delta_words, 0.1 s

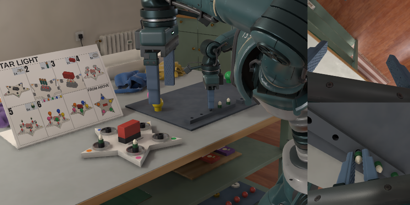R 186 515 1474, 0 100 0, 1 0 100, 15. L 5 233 777, 0 100 0, -26 0 -97, 110. Base. Camera 562, -2 32 95, 100 5 0

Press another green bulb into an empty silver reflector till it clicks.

R left 11 up 38 near 5 tipaway 0 close 15 L right 0 B500500500
